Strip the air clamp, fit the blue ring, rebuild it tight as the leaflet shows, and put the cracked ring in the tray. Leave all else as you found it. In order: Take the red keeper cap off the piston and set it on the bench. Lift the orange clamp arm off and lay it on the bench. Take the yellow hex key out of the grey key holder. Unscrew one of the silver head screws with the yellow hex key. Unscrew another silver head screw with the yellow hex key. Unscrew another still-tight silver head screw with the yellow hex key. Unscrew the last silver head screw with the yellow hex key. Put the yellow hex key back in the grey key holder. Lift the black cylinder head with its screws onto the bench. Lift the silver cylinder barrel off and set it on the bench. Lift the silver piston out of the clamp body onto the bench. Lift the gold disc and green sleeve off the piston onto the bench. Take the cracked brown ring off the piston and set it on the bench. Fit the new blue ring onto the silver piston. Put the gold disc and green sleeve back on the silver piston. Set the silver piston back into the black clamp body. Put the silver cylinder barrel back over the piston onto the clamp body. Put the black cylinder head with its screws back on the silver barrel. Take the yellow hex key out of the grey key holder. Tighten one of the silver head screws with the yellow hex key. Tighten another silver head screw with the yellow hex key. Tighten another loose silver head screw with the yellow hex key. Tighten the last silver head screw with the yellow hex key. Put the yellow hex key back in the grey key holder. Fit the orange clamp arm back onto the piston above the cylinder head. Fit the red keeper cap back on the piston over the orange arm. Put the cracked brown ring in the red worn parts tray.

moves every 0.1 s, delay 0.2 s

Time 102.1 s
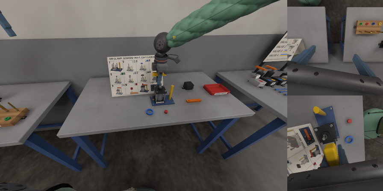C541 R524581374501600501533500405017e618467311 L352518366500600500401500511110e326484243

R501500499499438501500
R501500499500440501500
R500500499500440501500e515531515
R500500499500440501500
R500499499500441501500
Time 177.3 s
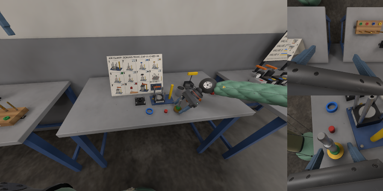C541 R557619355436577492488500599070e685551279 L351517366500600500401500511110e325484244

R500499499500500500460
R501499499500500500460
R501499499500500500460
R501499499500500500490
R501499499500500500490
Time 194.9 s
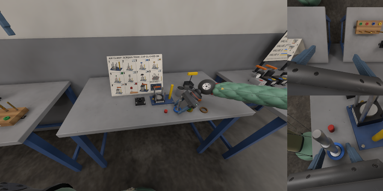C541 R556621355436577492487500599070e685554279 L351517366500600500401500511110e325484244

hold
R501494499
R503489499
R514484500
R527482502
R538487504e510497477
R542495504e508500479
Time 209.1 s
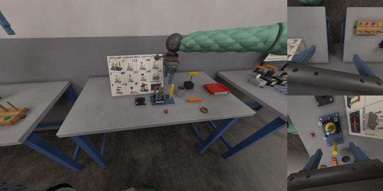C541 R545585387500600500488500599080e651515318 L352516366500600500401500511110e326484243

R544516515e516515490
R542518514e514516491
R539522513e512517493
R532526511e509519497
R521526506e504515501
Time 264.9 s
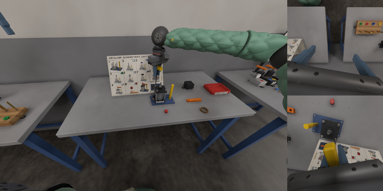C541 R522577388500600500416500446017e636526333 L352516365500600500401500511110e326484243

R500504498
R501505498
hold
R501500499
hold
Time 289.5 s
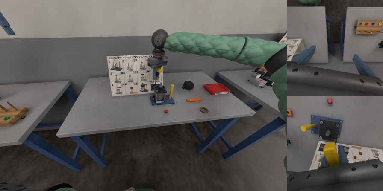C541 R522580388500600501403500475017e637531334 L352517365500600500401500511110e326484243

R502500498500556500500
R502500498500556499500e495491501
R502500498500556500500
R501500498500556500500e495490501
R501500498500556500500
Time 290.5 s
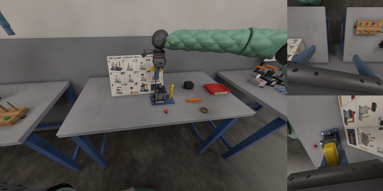C541 R522580388500600500512500599017e636519331 L352517365500600500401500511110e326484243

R501500499500555500500
R501500499500556500500e492488501
R501500499500556500500
R500500498500556500500
R500500499500556499500e491486500
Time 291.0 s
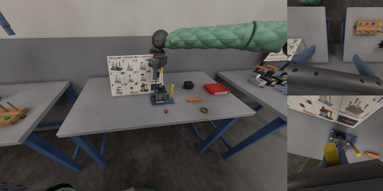C541 R522580388500600500591500542017e635512329 L352517366500600500401500511110e326484243

R500500499500557499500
R501500499500557500500e490484499
R501500499500559500500
R501500499500557500500
R501500499500551499500e488485500
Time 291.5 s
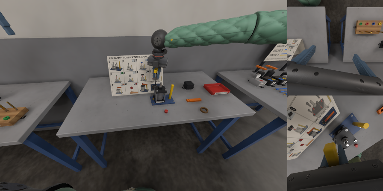C541 R522580388499600500582500442017e632503327 L352517366500600500401500511110e326484243

R501500499500547500500
R501500499500544500500
R501500499500540500500
R501500499500525500500e490491501
hold
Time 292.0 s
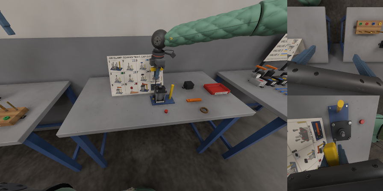C541 R522580388500600500503500400017e629495325 L352517366500600500401500511110e326484243

R502500498500503500500
hold
R502500499500500499500
R501500498500492500500
R501498498500485500500
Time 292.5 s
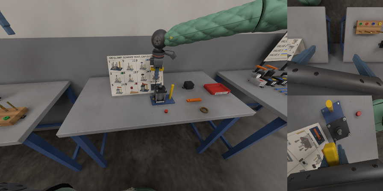C541 R522580388500600500497500400017e628493324 L352516365500600500401500511110e326484243

R501495498500485499500
R501491498500485499500
R502492496500469500500
R502495494500451500500
R502497493500443500500e506521508
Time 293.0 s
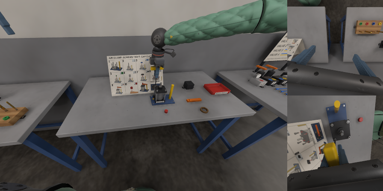C541 R522578387500600500539500408017e630496325 L352516365500600500401500511110e326484243

R502497493500441500500e505519507
R502497493500441500500e505519506
R502498493500442500500e505520506
R502497493500440500500e505519506
R502497493500440500500e504519506
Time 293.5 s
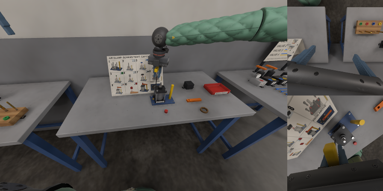C541 R523577384500600500600500491017e634505326 L352516365500600500401500511110e326484243

R502498493500442500500e503519506
R502499493500441500500e503519506
R502497494500442500500e502517506
R502498494500440500500e501517506
R502498493500441500500e501517505
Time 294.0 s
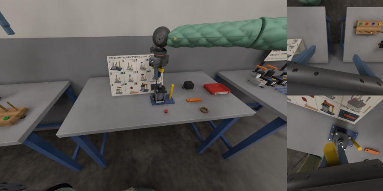C541 R523577381500600500564499577017e638514328 L352517365500600500401500511110e326484243

R502499493500442500500e501517505
R502499494500442500500e500515505
R501498494499444500500e499515506
R501499494499444500500e499516506
R501499494500444500500e499515505
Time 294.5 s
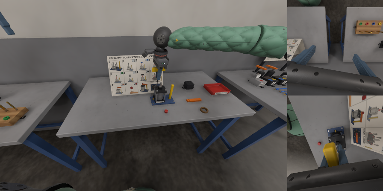C541 R524577379500600500464500593017e640521329 L352517365500600500401500511110e326484243

R502499494500444500500e500514504
R502498493500443500500e500514504
R501499493500444500500e499515505
R501500494500444500500e498514505
R501500494500443500500e499513504
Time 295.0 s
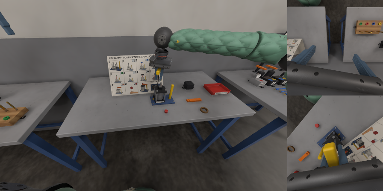C541 R524577376500600500401500517017e642528329 L352517365500600500401500511110e326484243

R501499493500443500500e498512504
R501499494500459500500
R501498497500481500500
hold
hold
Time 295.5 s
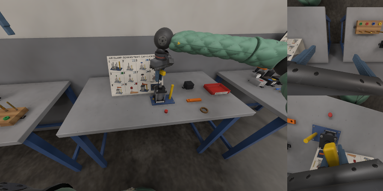C541 R524577374500600500419500442017e642532330 L352517365500600500401500511110e326484243

R500499499
R500501499501500500500
R500503499
R500504499
R501505499
hold
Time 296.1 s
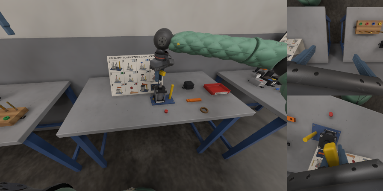C541 R524578374500600501419500442017e642533330 L352517365500600500401500511110e326484243

R501500499
hold
hold
R501500499500522500500
R501500499500545500500e497494501
R502500499500555500500
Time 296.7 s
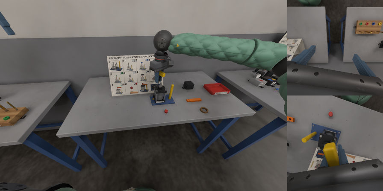C541 R524579374500600500417500444017e642533330 L352517366500600500401500511110e326484243

R502500499500556500500e498492500
R502500498500555500500
R502500498500556500500e497490500
R501500498500556500500
R501500498500557500500
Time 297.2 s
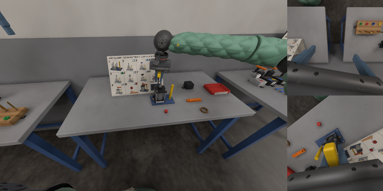C541 R524579374500600500407500538017e642527329 L352517366500600500401500511110e326484243

R501500498500555500500e496490500
R501500498500555501500
R501500498500555500500
R501500498500554500500e495489500
R501500498500555500500
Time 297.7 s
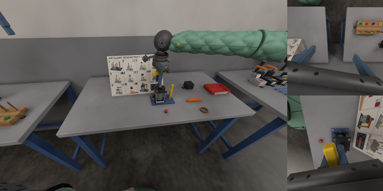C541 R524579374500600500484500599017e642521328 L352517366500600500401500511110e326484243

R501500498500556500500
R500500498500555500500e493488501
R500500498500556500500
R500500498501557500500
R500500498501558500500e494486499
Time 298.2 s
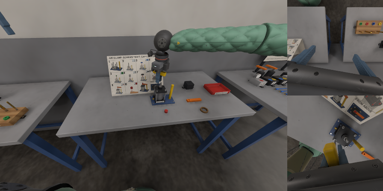C541 R524579373500600500582500558017e641514326 L352517366500600500401500511110e326484243

R500500499500557501500
R501500499500558501500e493484498
R501500499500558501500
R500500499500558500500
R500500499500558500500e489484500
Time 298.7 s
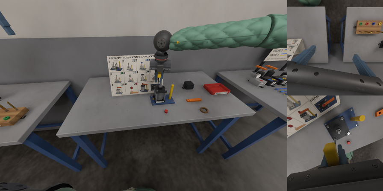C541 R524579373500600500594500466017e639505323 L352517366500600500401500511110e326484243

R500500499500558500500
R501500499500558500500
R501500499500549500500e489485499
R501496499500515500500
R501493499500480500500
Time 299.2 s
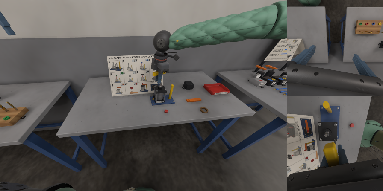C541 R524579374500600500518500402017e635496321 L352517366500600500401500511110e326484243

R501493498500456500500
R502496498500446500500e504520509
R502498498500442500500e503520509
R501499498500442500500
R500499498500442500500
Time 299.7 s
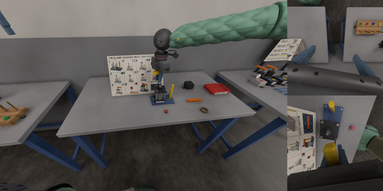C541 R524578373500600500574500433017e638502322 L352517366500600500401500511110e326484243

R501499499500441500500e502520508
R502499499500442500500
R502498499500444500500
R502499499500444500500e500517507
R502499499500445500500
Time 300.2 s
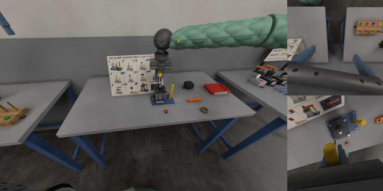C541 R524578373500600500598500522017e641512325 L352517365500600500401500511110e326484243

R501499499500445500500
R501498499500445500500e498515507
R501499500500445500500
R500498500500444500500
R501499499500445500500e498514506
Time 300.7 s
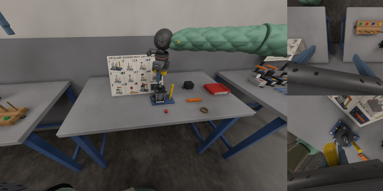C541 R524578373500600500533500595017e642519327 L352517365500600500401500511110e326484243

R501498499500444500500
R501499499500445500500
R500499499500445500500e497513506
R500499499500444500500
R500499499500444500500
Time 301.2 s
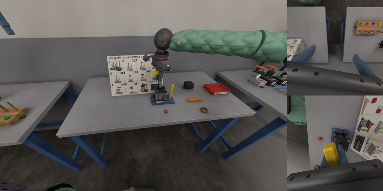C541 R524578374500600500429500571017e642526328 L352517365500600500401500511110e326484243

R501499499500444500500e496513506
R501499499500446500500
R500498499500444500500
R500499499500447499500e495511506
R500499499500461499500
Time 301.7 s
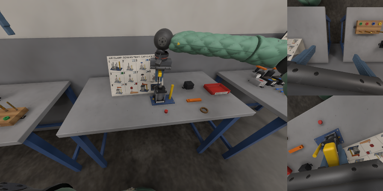C541 R524578374500600500401500486017e642532330 L352517365500600500401500511110e326484243

R501499498500475500500
R501503498500487500500
R501505499
R501503499
R501501499
